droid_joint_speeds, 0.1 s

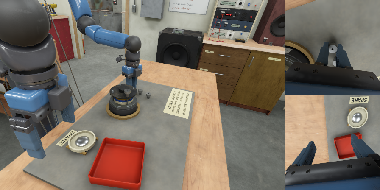R joints 35 16 100 0 -115 -35, 438 -465 1029, 0 0 -100, 0 100 0, 94. L joints -25 16 74 0 -90 -10, 492 26 892, 0 0 -100, 56 83 0, 23. Torso joints 825. Base. Camera 655 -673 1287, -12 84 -52, 98 18 7

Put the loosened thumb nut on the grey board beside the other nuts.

[0.00, 0.00, 0.00, 0.00, 0.00, 0.00, 0.00, 0.00, 0.00, 0.00, 0.00, 0.00, 0.00, 0.61, 0.000, 0.000, 0.000, 0.00]
